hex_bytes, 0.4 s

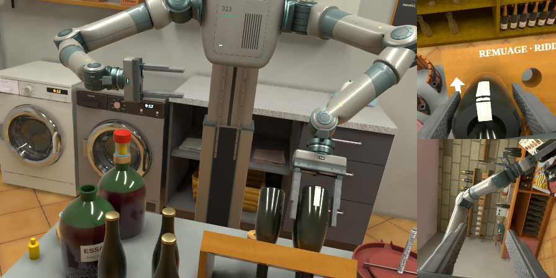R -61 266 1102, 100 -4 -9, 4 100 0, 65. L 305 498 784, -13 75 -65, -99 -3 16, 85. Base. Camera 744, 3 37 93, 100 -9 0

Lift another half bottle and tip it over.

8C78517E669D7FF8207EB80880A6377FD81A7FC56A800800800
